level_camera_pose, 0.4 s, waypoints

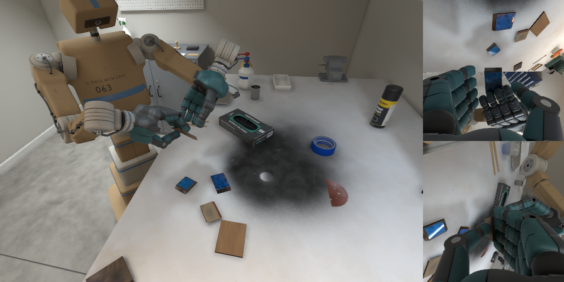R -149 455 670, 61 55 57, 30 -82 48, 6, tips 0 -20 180, 43 12 184, 14 12 184, -14 12 184, -43 12 184. L -76 444 714, -46 71 -53, 34 -41 -85, 79, tips 0 55 181, 43 -50 184, 14 -50 184, -14 -50 184, -43 -50 184. Camera 660, -3 61 79, 100 5 0
R463614418561555557530418548006t500500500i500500500m500500500r500500500l500500500 L481611428454571447534459415079t500500500i500500500m500500500r500500500l500500500

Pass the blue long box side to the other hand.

R463614417561555557530418548000t500508497i500497499m500494498r500495498l500497499 L478620424448565444537458417067t500489499i500506500m500506500r500506500l500506500
